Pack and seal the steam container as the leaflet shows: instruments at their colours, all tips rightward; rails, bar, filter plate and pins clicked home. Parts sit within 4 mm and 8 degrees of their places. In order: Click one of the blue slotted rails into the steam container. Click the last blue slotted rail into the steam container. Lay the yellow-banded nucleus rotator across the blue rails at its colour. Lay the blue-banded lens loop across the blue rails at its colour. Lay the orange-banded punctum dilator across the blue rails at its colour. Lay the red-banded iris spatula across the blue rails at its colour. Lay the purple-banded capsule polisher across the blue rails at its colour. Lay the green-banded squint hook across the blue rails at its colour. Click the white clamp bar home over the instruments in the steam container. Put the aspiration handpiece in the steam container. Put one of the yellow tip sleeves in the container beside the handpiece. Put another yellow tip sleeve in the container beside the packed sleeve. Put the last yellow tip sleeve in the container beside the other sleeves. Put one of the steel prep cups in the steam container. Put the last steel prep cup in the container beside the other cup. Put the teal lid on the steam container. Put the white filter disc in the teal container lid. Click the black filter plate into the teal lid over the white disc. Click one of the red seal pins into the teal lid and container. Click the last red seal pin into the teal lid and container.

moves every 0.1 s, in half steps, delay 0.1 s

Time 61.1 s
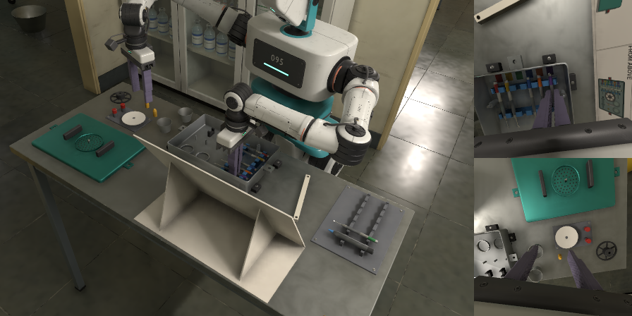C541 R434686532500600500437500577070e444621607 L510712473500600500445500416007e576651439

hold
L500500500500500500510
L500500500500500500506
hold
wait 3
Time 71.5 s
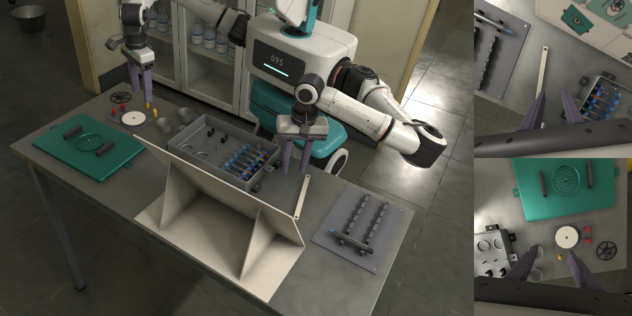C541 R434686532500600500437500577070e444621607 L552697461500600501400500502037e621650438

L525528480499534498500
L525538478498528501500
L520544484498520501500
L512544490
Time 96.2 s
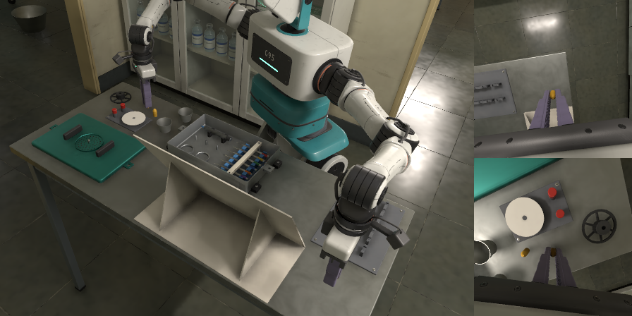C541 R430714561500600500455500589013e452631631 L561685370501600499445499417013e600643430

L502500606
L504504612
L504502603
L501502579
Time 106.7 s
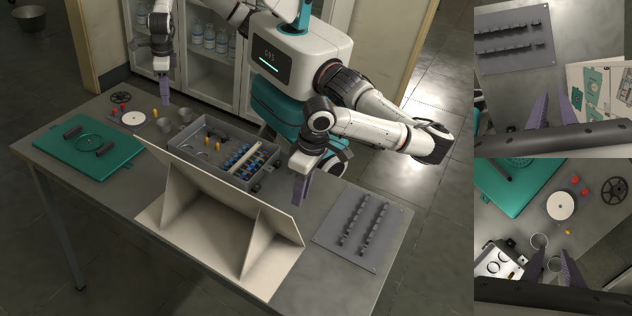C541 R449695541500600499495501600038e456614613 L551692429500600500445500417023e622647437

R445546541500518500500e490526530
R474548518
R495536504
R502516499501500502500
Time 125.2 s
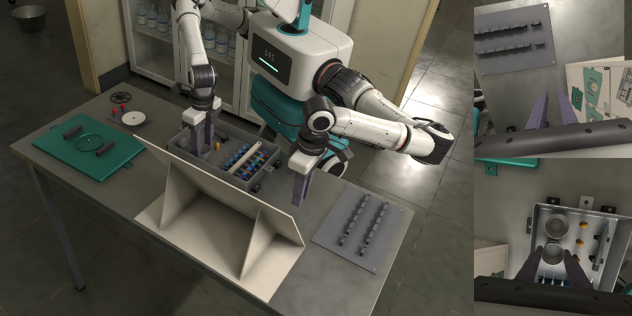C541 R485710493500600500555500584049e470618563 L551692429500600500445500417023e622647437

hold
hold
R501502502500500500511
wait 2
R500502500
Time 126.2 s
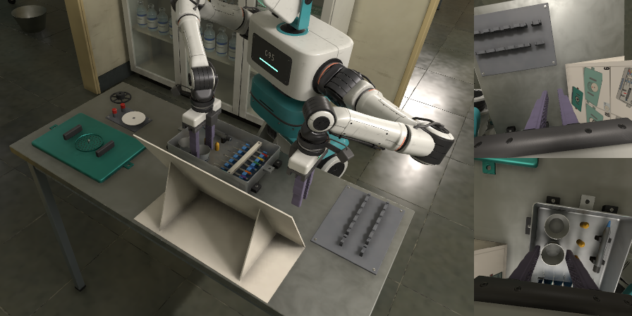C541 R485711493500600500555500584060e470618562 L551692429500600500445500417023e622647437

R495450504500502500467
R486432508500506500500
R473434514500516500500
R464452519500526500500e498472530
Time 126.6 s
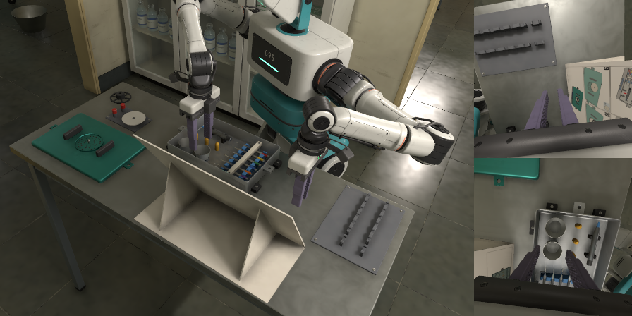C541 R483699495500600500558500582050e470614566 L551692429500600500445500417023e622647437

R454468526500534500500e495476533
R445478533500536500500
R436488538502536499500
R430494539502538499500
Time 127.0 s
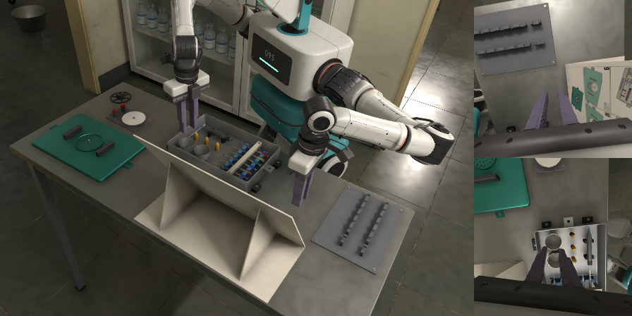C541 R472692501500600499577500564027e468609574 L551692429500600500445500417023e622647437

R430498539500538500500
R434500538500536500500
R437500535501536502500
R437500535501536502500e493494527
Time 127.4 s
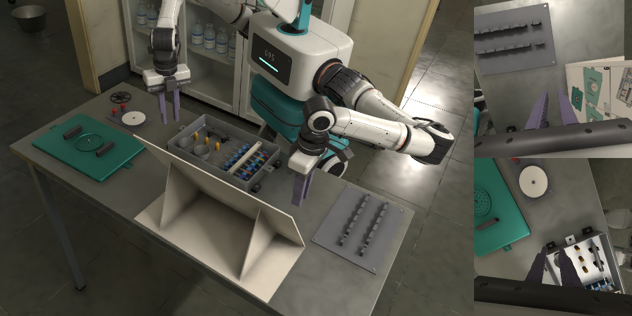C541 R455692511500600500593500536027e463609584 L551691429500600500445500417023e622647437

R437500535500536500500
R439500535500536500500e481512528
R439500535502536499500e477520528
R437500535502536499500e480520525
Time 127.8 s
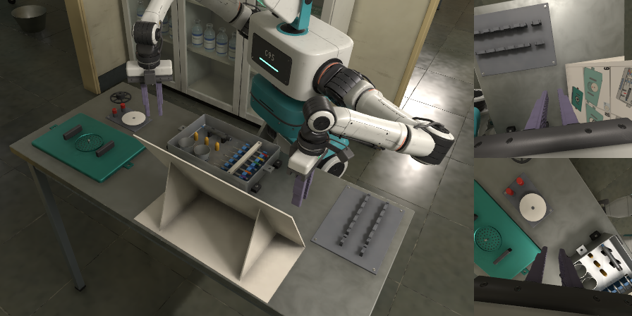C541 R443692518500600500599500513027e461610589 L551691429500600500445500417023e622647437

R437500535501536502500e481520527
R439502535501536502500e483520526
R439500535500538500500e483520522
R437500535500538500500e483524520
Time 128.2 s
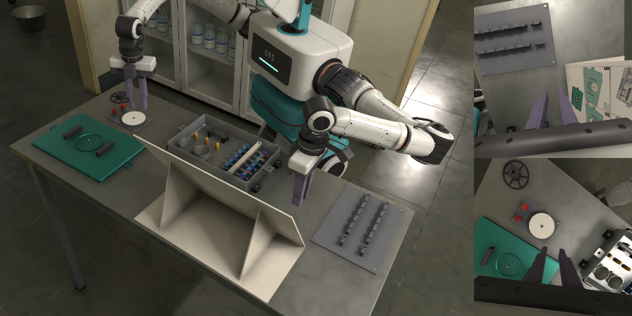C541 R430692526500600500599500484027e456614595 L551692429500600500445500417023e622647437

R437500535501536502500e488518516
R437500535501536502500
R436500536500536500500e488520510
R430504539500536500500e484530509
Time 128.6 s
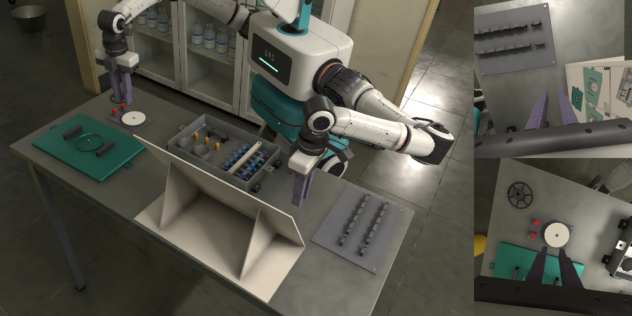C541 R416692534500600500590500457027e454619599 L551692429500600500445500417023e622647437

R431510541501536502500
R437514535501536502500
R448520530500536500500
R457530523500534500500
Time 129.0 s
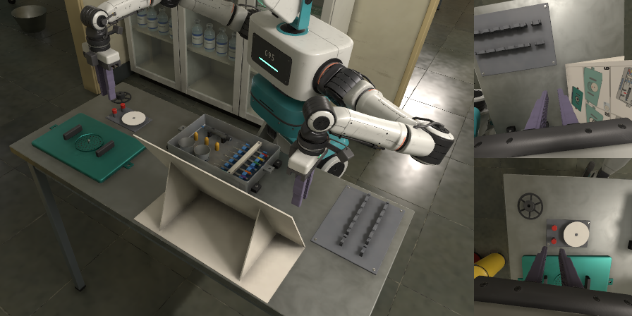C541 R401695543501600499573499431027e450626599 L551692429500600500445500417023e622647437

R468534518501524502500e489528497
R480538510e490528503
R491530505e492520502
R496514501500500500500
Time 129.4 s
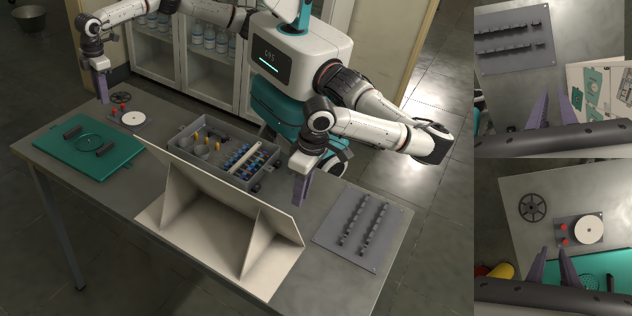C541 R396702546500600500565500424027e449630599 L551692429500600500445500417023e622647437

hold
hold
hold
hold
B500500505
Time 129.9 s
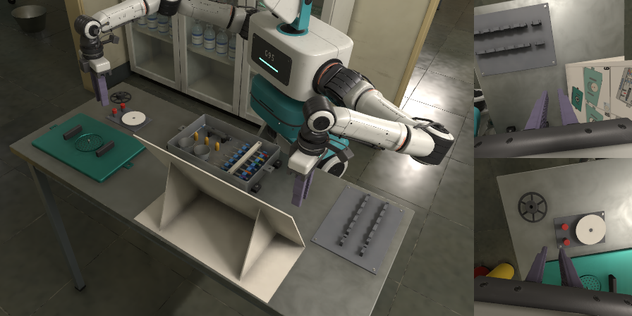C541 R396703546500600500565500424027e448632599 L551691429500600500445500417023e622647437

B500500517
B500500534
R503500497 L502500499 B500500550
R503500495 L504500499 B500500560
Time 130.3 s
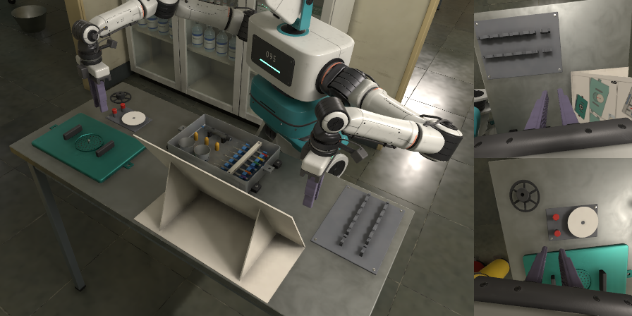C541 R397703534500600500570499429027e447632593 L561691428500600500451500413023e629647440

L502500499500498500500 B500500563
B500500560
B500500551
B500500538
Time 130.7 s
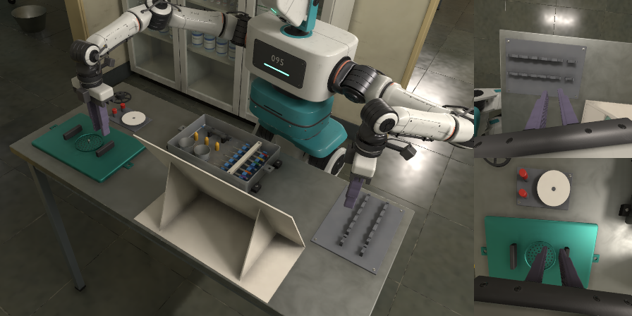C541 R406703502500600500582500443027e443632570 L586691430500600500469500405023e651647454

R499500502 B500500521
L498500501
R497500503
L498500501
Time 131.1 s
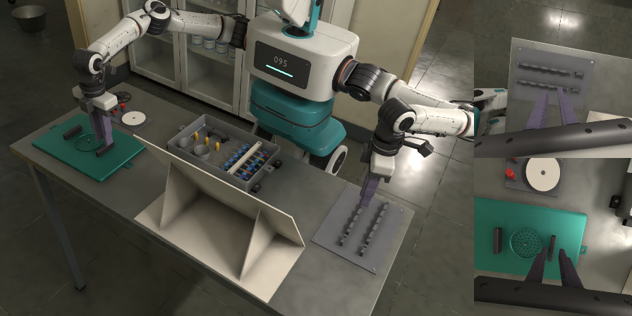C541 R410703494500600500585500448027e443632561 L593691431500600500474500403023e659647461

L500500500500502500500
hold
hold
hold
R499498498
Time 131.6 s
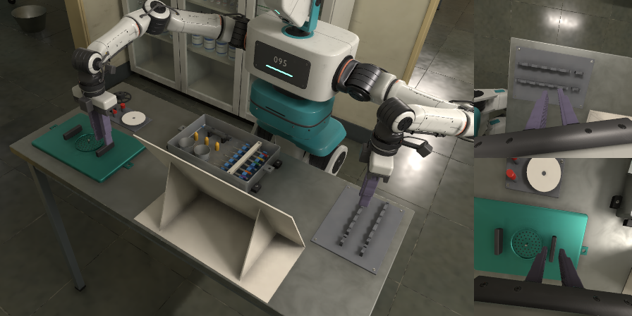C541 R409703494500600500585500447027e443632561 L593691431500600500473500404023e659647460

hold
R501504498
R501508498
R500508500
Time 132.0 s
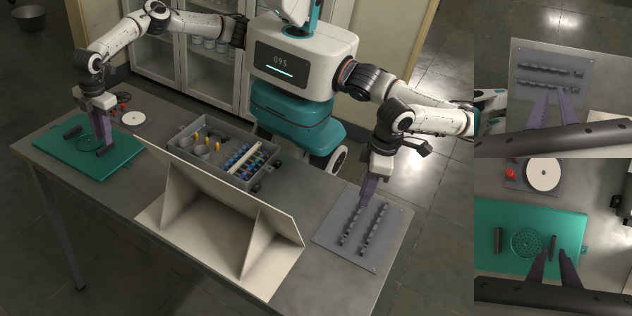C541 R409703494500600500585500447027e443632561 L593691431500600500473500404023e659647460

hold
hold
hold
R499516498
R498534499
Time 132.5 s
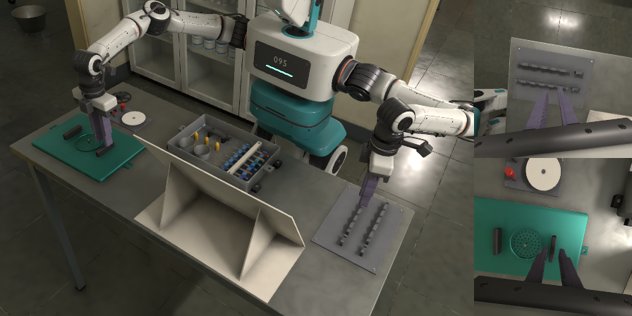C541 R409704494500600500585500447027e443633561 L593691431500600500473500404023e659647460

R498540501
R498536501501500502473
R500524500
hold
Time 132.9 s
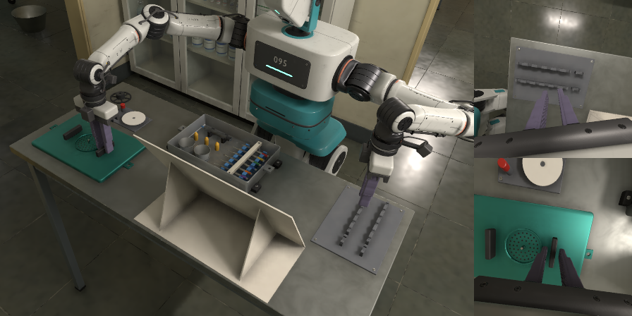C541 R409712494500600500585500447027e442636561 L593691431500600500473500404023e659647460

hold
R500500500
hold
hold
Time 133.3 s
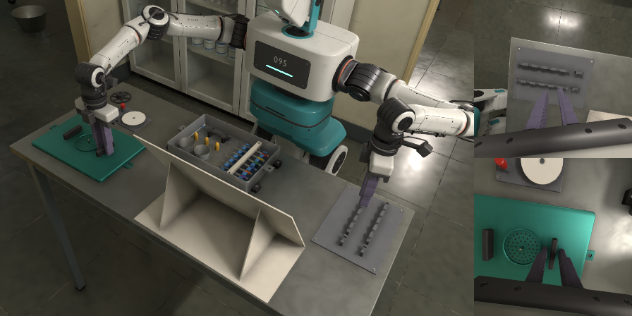C541 R409713494500600500585500447017e442636560 L593691431500600500473500404023e659647460

hold
hold
R502482499
R504462501
R513430502
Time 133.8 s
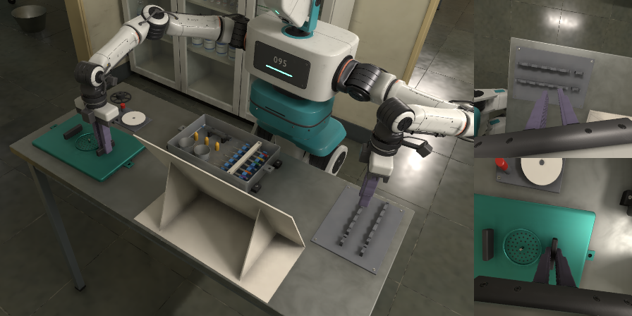C541 R409711494500600500585500448012e442636561 L593691431500600500473500404023e659647460

R531408505
R555412509
R575434515
R591460519e506456540
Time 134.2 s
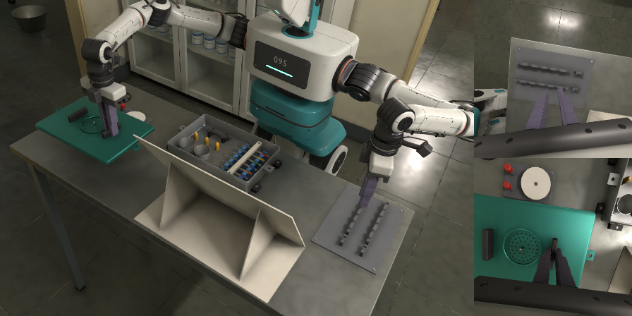C541 R418694495500600500585500447012e443627565 L593691431500600500473500404023e659647460

R599480518e506462534
R605492517502500499500e505472525
R606496514e509476516
R607498510e512476505
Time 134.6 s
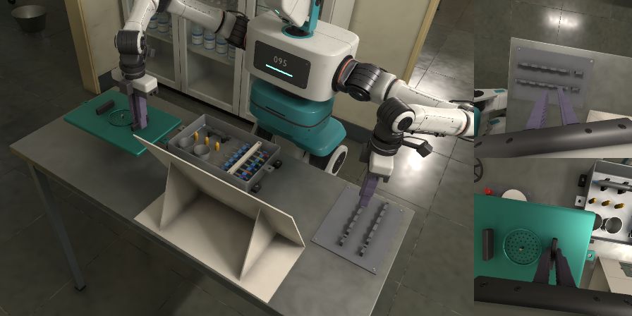C541 R440690499500600500585500447012e444619573 L593691431500600500473500404023e659647460

R606498506e515476495
R607498502e519476486
R606498500502502499500e522476477
R605498496e528474469
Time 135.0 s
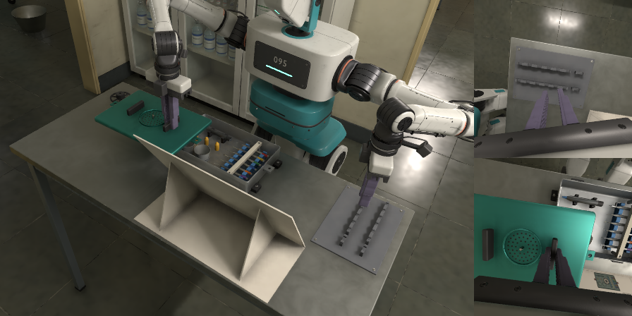C541 R464690499500600500585500447012e447614573 L593691431500600500473500404023e659647460

R607498493
R605498490501500502500
R605502488
R601510489
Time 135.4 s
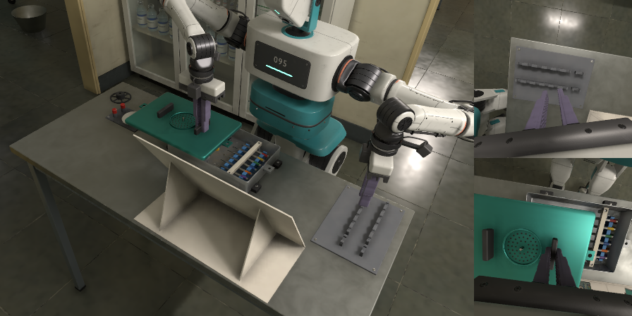C541 R487690497500600500584500445012e454608565 L593691431500600500473500404023e659647460

R592518487
R564524491
R534526496
R513516500
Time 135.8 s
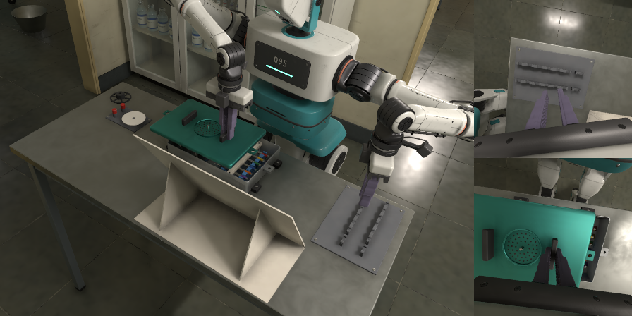C541 R504695495500600500584500446012e462606554 L593691431500600500473500404023e659647460

hold
hold
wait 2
R508500493
R521500486503502503500
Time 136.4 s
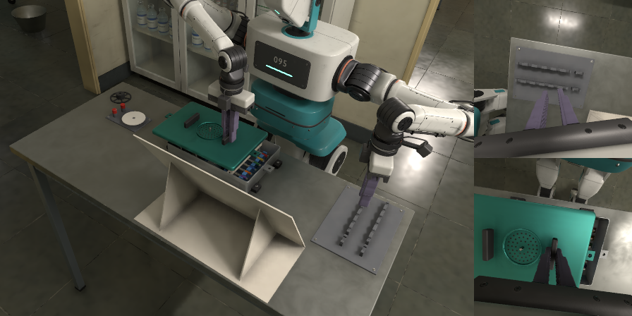C541 R505697495501600500584499446012e462607553 L593691431500600500473500404023e659647460

R538500474e539496463
R549502469501500504500e546496459
R542502473e538500466
R528500483501500502500e525502478
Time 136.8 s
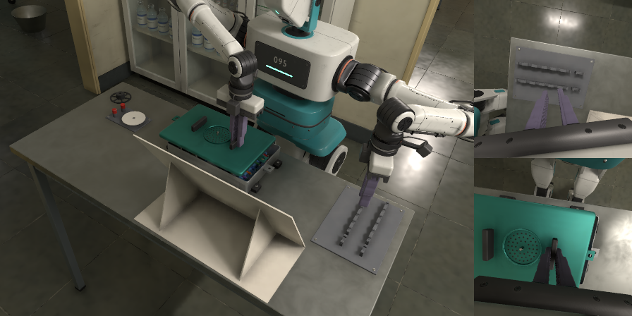C541 R513697489499600501584501445012e469607546 L593691431500600500473500404023e659647460

R512498492e512500490
R503498497e505498496
R500498500e502498499
Re502500499
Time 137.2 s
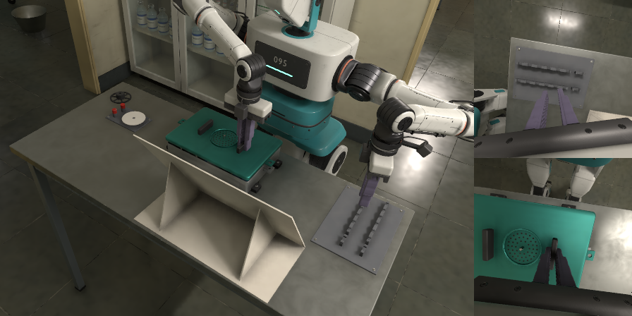C541 R517698487499600501584501445012e472607542 L593691431500600500473500404023e659647460

hold
hold
R500504500
R500512500
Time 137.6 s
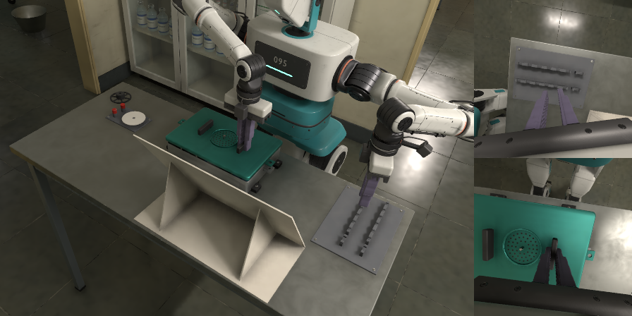C541 R517698487499600501584501445012e472608542 L593691431500600500473500404023e659647460

R499516502
R499516502
R498514501
R500512500
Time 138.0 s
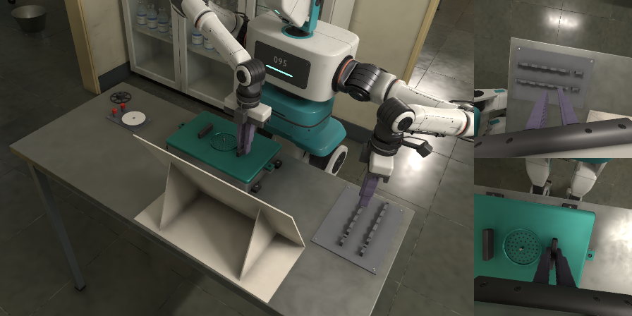C541 R516702487499600501584501445012e472609541 L593691431500600500473500404023e659647460

hold
hold
R499506502500500500510
hold
hold
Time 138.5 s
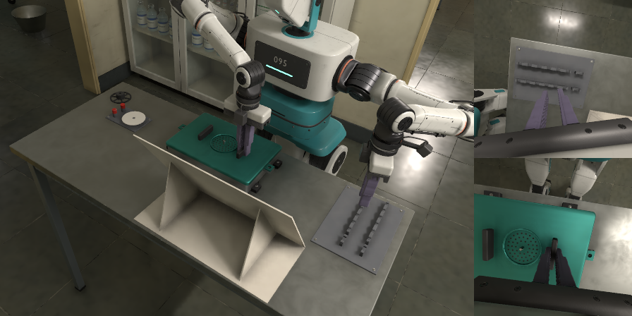C541 R517703487500600500584500445012e472609541 L593691431500600500473500404023e659647460

R500502500
R500500500
R500484500
R500464500501500502540
